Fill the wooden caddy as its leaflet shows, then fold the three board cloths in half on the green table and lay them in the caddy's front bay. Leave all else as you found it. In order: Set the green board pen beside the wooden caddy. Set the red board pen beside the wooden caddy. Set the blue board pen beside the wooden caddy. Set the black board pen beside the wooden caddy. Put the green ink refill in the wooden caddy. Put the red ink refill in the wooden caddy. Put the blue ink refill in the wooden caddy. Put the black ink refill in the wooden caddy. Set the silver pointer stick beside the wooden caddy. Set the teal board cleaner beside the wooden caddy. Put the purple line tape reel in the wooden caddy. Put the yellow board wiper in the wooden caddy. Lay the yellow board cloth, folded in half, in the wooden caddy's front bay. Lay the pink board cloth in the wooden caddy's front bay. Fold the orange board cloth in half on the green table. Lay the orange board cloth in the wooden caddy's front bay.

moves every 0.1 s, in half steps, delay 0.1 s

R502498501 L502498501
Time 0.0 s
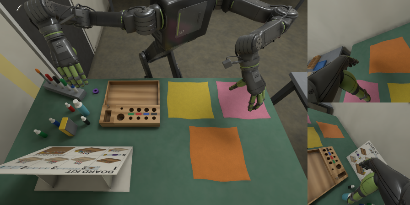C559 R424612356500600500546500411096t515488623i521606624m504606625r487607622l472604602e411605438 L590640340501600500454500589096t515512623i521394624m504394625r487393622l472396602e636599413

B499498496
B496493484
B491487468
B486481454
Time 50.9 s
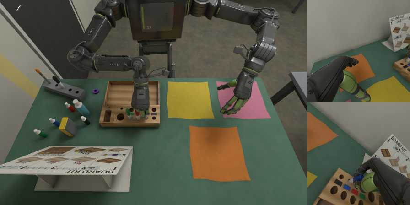C559 R487659335499600496496496400011t515532625i524555625m506561626r490543556l478542551e414621385 L569640339454589504509500600096t515512623i521394624m504394625r487393622l472396602e629608428

Rt500490500i501515500m500510499r500499502l500499501
Rt500488500i500516500m500512499r501497503l501498505
Rt500493500m500507500r500499505l500499503
Rm500502500r500499503l501498505
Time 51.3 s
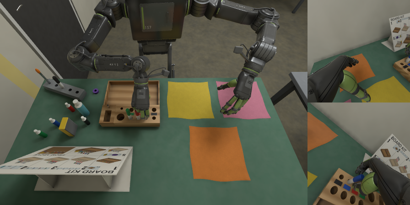C559 R486659335499600496496496400036t515521625i524571625m506573625r490541559l478540554e414621385 L569640339454589504509500600096t515512623i521394624m504394625r487393622l472396602e629608428

Ri500501500r500501504l500500503
Rr500501504
Rl500500502
Rr500500502
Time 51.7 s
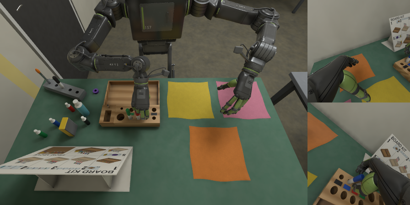C559 R486659335499600496496496400036t515521625i524572625m506572625r490542563l478540557e414621385 L569640339454589504509500600096t515512623i521394624m504394625r487393622l472396602e629608428

hold
Rr500499501l501500501
hold
Rr500499501
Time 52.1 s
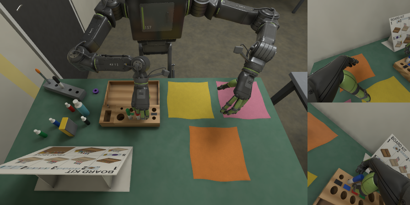C559 R486659335499600496496496400036t515521625i524572625m506572625r490541565l478540559e414621385 L569640339454589504509500600096t515512623i521394624m504394625r487393622l472396602e629608428

R499494502r500499501l500499501
R499486502
R497472500
R499458502
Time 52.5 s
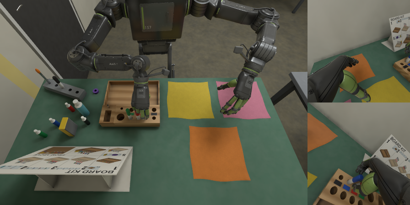C559 R487657335499600496496496400036t515521625i524572625m506572625r490540566l478539560e415621385 L569640339454589504509500600096t515512623i521394624m504394625r487393622l472396602e629608428

R498448503
R495438504
R484438508e490464497
R471444513
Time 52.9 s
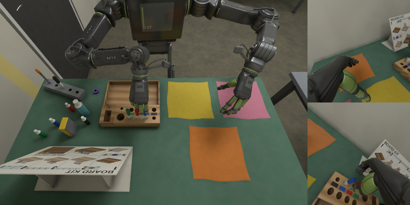C559 R485643336499600496496496400036t515521625i524572625m506572625r490540566l478539560e414614384 L569640339454589504509500600096t515512623i521394624m504394625r487393622l472396602e629608428

R451460524
R430476531
R417490536
R412496540
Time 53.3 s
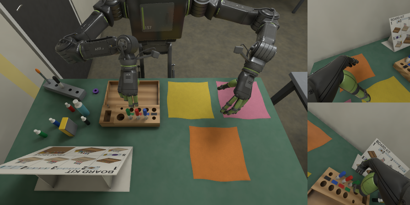C559 R474638340499600496496496400036t515521625i524572625m506572625r490540566l478539560e406611387 L569640339454589504509500600096t515512623i521394624m504394625r487393622l472396602e629608428

R411498541503500500500
R411496541
R411498541e427488580
R411498541e431482588
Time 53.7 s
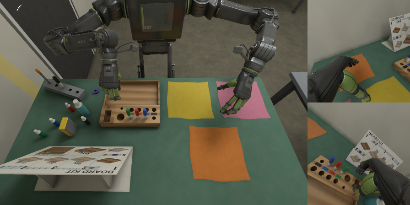C559 R454637349500600497496497400036t515521625i524572625m506572625r490540566l478539560e389611401 L569640339454589504509500600096t515512623i521394624m504394625r487393622l472396602e629608428

R411496541
R412496540
R412498540
R411498541
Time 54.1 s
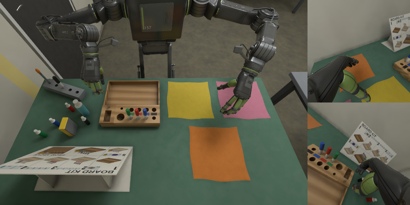C559 R432637358499600497496497400036t515521625i524572625m506572625r490540566l478539560e372606428 L569639339454589504509500600096t515512623i521394624m504394625r487393622l472396602e629608428

R411498541
R412496540
R412496540
R412496540
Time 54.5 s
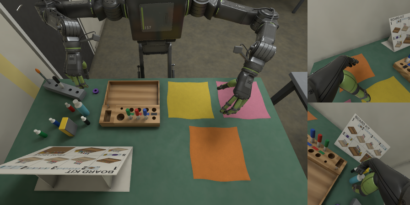C559 R415637366499600497496497400036t515521625i524572625m506572625r490540566l478539560e367601448 L569639339454589504509500600096t515512623i521394624m504394625r487393622l472396602e629608428

R412498540
R411498541e515474588
R411496541e518484577
R412496540
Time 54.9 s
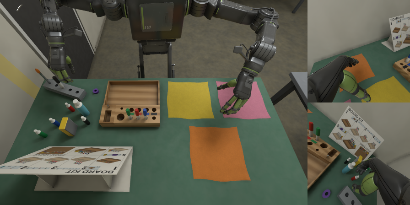C559 R395637375499600497496497400036t515521625i524572625m506572625r490540566l478539560e369593470 L569639339454589504509500600096t515512623i521394624m504394625r487393622l472396602e629608428

R412498540501500498500
R412498540
R416500538
R424502534
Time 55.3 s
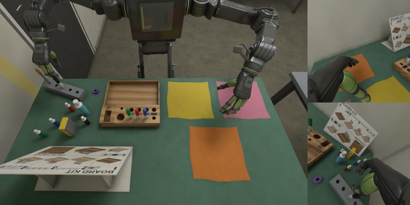C559 R375637383500600497496497400036t515521625i524572625m506572625r490540566l478539560e373590483 L569639339454589504509500600096t515512623i521394624m504394625r487393622l472396602e629608428

R437512529
R452528522
R469540515
R484548508e499514502
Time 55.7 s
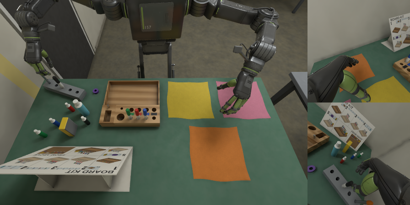C559 R362641389500600497496497400036t515521625i524572625m506572625r490540566l478539560e375591487 L569639339454589504509500600096t515512623i521394624m504394625r487393622l472396602e629608428

R493552502
R499554502
R502552501
R502546501
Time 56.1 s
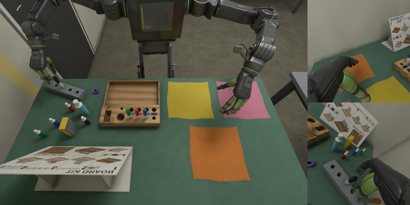C559 R360655389500600498496498400036t515521625i524572625m506572625r490540566l478539560e374593487 L568639339454589504509500600096t515512623i521394624m504394625r487393622l472396602e629608428

R500534500
R502520501
R502510501
hold
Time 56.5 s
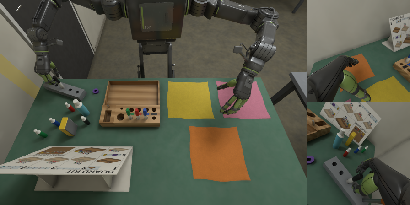C559 R360660389500600497496497400036t515521625i524572625m506572625r490540566l478539560e374593486 L568639339454589504509500600096t515512623i521394624m504394625r487393622l472396602e629608428

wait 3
R503498500
R504498498
R504498498
hold
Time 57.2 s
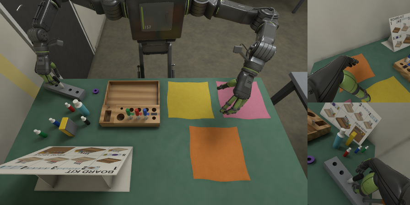C559 R361660389500600497496497400036t515521625i524572625m506572625r490540566l478539560e374593486 L569639339454589504509500600096t515512623i521394624m504394625r487393622l472396602e629608428

hold
Rt500506500i500495500m500495500
hold
Rt500505500i500495500m500495500
Rt500505500i500495500m500495500
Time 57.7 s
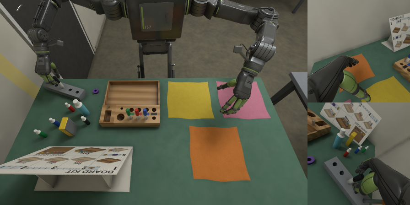C559 R361660389500600497496497400028t515525625i524569625m506569625r490540566l478539560e374593486 L569639339454589504509500600096t515512623i521394624m504394625r487393622l472396602e629608428

R502498501t500505500i500495500m500495500
Rt500505500i500495500m500495500
Rt500505500i500495500m500495500
Rt500505500i500495500m500495500
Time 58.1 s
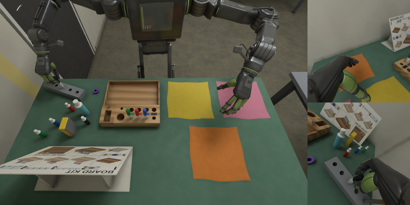C559 R361660389500600497496497400017t515531625i524563625m506563625r490540566l478539560e374593486 L569639339454589504509500600096t515512623i521394624m504394625r487393622l472396602e629608428

Rt500500499i500495500m500499500
Rt500500499i500495500m500500499
hold
Rt501509499i499498499m500496499r500500499l500500499
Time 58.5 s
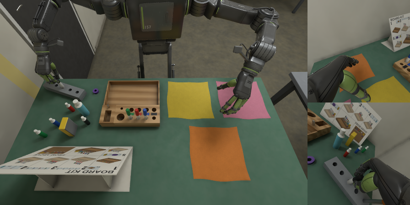C559 R361660389500600497496497400013t515531624i524558626m506561626r490540566l478539560e374593486 L569639339454589504509500600096t515512623i521394624m504394625r487393622l472396602e629608428

Rt501514497i499497498m500494498r500500497l501500497
Rt501510498i499499499m500496499
Rt501509497i499496498m500495498r500500497l501501497
Rt501510497i499495498m500494498r500500497l501501497
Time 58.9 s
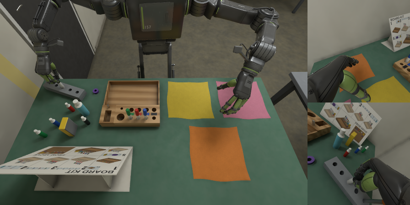C559 R361660389500600497496497400011t515534625i524558625m506561626r490540564l479539558e374593486 L569639339454589504509500600096t515512623i521394624m504394625r487393622l472396602e629608428

Rt501511497m500493497r500500497
Rr500500497l500500498
Rr500500497l500500498
Rl500500498
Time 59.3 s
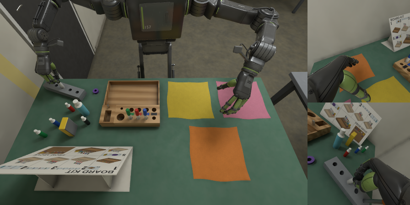C559 R361661389500600497496497400010t515534625i524557625m507561625r490540560l479540554e374593486 L569639339454589504509500600096t515512623i521394624m504394625r487393622l472396602e629608428

R502490501
R502480501r500501498l500501498
R502466501t501512496m499493497
R500452500
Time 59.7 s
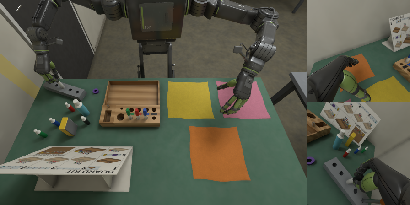C559 R361658389500600497496497400010t515534625i524557625m507561625r491540557l479540552e374593486 L568639339454589504509500600096t515512623i521394624m504394625r487393622l472396602e629608428

R500440500r499501499l500501499
R502434501i499495498m500492497
R503432500
R501432498r500502500
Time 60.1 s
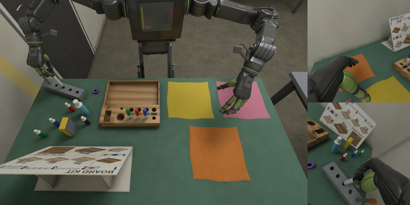C559 R361645389500600497496497400010t515534624i524557625m506561625r490541556l478541551e375592488 L569639339454589504509500600096t515512623i521394624m504394625r487393622l472396602e629608428

R500434500
R503434500e498504496
R508434499
R517436493t501513496
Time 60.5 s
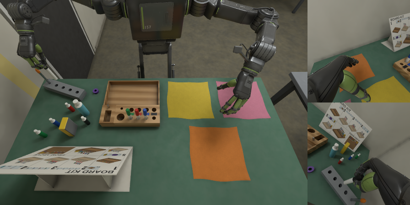C559 R361630389500600497496497400010t515534624i524557625m507560625r490543556l478542551e375591488 L569639339455589504509500600096t515512623i521394624m504394625r487393622l472396602e629608428

R535448486
R552462479
R570480472
R585492465
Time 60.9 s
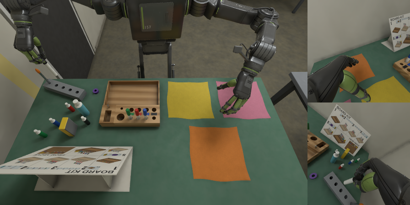C559 R370620385500600497496497400010t515534624i524557625m507561625r490543556l478542551e374590485 L569639339455589504509500600096t515512623i521394624m504394625r487393622l472396602e629608428

R590498464t501514495m499491496
R590498464i499494498
R589498463
R590500464
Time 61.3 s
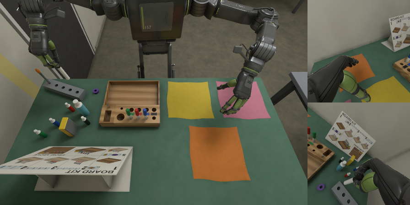C559 R392620377500600497496497400009t515534624i524557625m506560625r490543556l478542551e370590472 L569639339455589504509500600096t515512623i521394624m504394625r487393622l472396602e629608428

R590500464
R590498464
R590498464
R589498463
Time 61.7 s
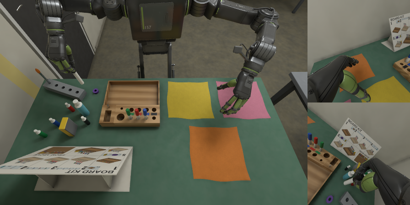C559 R409620370500600497496497400009t515534624i524557625m506560625r490543556l478542551e367595457 L569639339455589504509500600096t515512623i521394624m504394625r487393622l472396602e629608428

R590498464
R590498464e531540372
R589498466499498502500e547524378
R589496466e554518386
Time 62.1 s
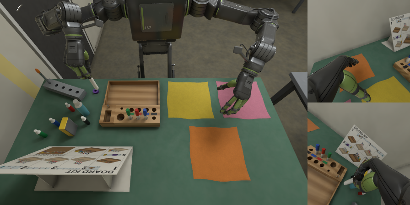C559 R429621361500600497496497400009t515534624i524557625m506560625r490543556l478542551e372606429 L569640339455589504509500600096t515512623i521394624m504394625r487393622l472396602e629608428

R591498467500500500500e559512395
R591500467e566504402
R589498466e562488419
R587498465t500514496i499495499m500490496e561472430
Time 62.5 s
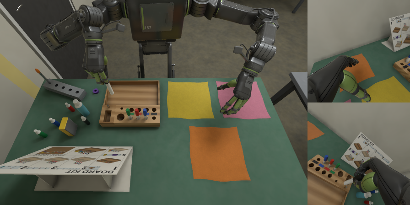C559 R452621352500600498496498400009t515534624i524557625m506560625r490543556l478542551e388607401 L569640339454589504509500600096t515512623i521394624m504394625r487393622l472396602e629608428

R587498465e563468437
R588498468e571472440
R588498468e570468447 Le500498500
R586500466e570472455
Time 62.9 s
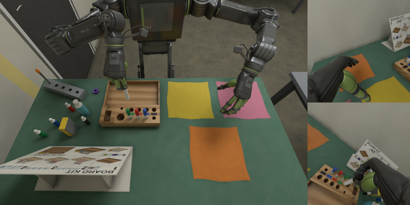C559 R469620346500600498496498400009t515534624i524557625m506560625r490543556l478542551e399602391 L569639339454589504509500600096t515512623i521394624m504394625r487393622l472396602e629608428

R584502467
R578508470
R566518474
R552532479
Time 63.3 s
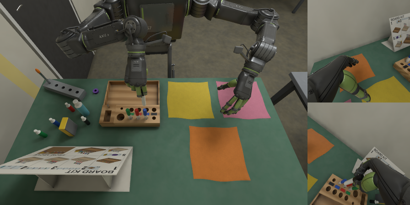C559 R488622338500600498496498400009t515534624i524557625m506560625r490543556l478542551e416598382 L569640339454589504509500600096t515512623i521394624m504394625r487393622l472396602e629608428

R538546485
R527558490
R515564496
R504564501
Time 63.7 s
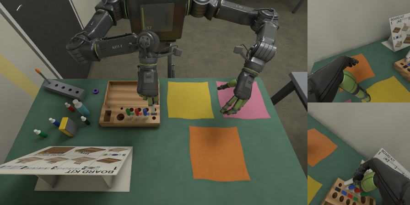C559 R497635335500600498496498400009t515534624i524557625m506560625r490543556l478542551e424606379 L569640339454589504509500600096t515512623i521394624m504394625r487393622l472396602e629608428

R500560503e498526503
R499550502
R496532502
R496520502
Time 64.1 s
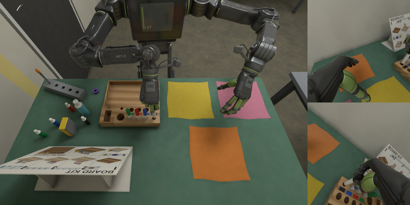C559 R497647335500600497496497400009t515534624i524557625m506560625r490543556l478542551e424611380 L569640339454589504509500600096t515512623i521394624m504394625r487393622l472396602e629608428

R499506502
hold
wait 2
Rt500514496m499489495
R496498502
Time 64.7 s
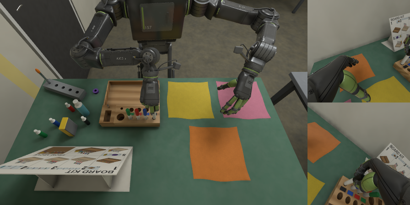C559 R497648335500600497496497400009t515534624i524557625m506560625r490543556l478542551e424611380 L569640339454589504509500600096t515512623i521394624m504394625r487393622l472396602e629608428

R493498502
hold
hold
R498498503
